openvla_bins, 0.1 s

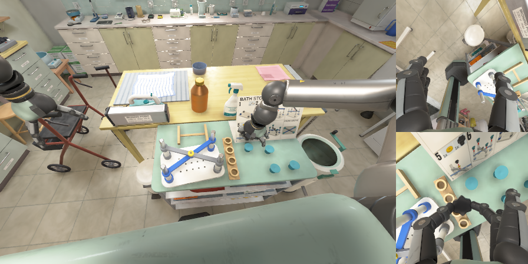R 257 20 696, 10 36 93, 93 30 -22, 29, tips 0 -24 144, 23 87 141, 0 23 146, -23 78 145. L -497 -13 508, 0 60 80, 64 -61 46, 126, tips 0 76 145, 23 -74 147, 0 -74 147, -23 -74 147. Base. Camera 767, 0 -59 -80

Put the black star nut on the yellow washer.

111 127 120 128 131 132 28 128 128 128 128 128 128 128 128 128 128 128 128 128 128 128 128 128 128 255 128 128 128 128 128 128 128 128 128 128 128 128 128 128 128
